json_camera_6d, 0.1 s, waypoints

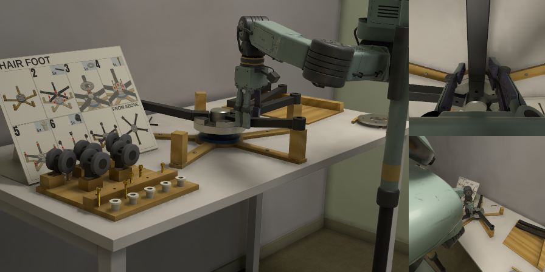R 123 -46 1809, -3 97 26, -66 18 -73, 48. Base. Camera 513, 3 -96 -26
{"arm": {"position": [0.123, -0.046, 1.809], "rotation": [0.753, 0.192, -0.629, -0.657, 0.178, -0.732], "gripper": 0.048}, "base": [0.000, 0.000, 0.000]}

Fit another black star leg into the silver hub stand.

{"arm": {"position": [0.125, -0.076, 1.802], "rotation": [0.753, 0.190, -0.630, -0.657, 0.179, -0.732], "gripper": 0.048}, "base": [0.000, 0.000, 0.000]}
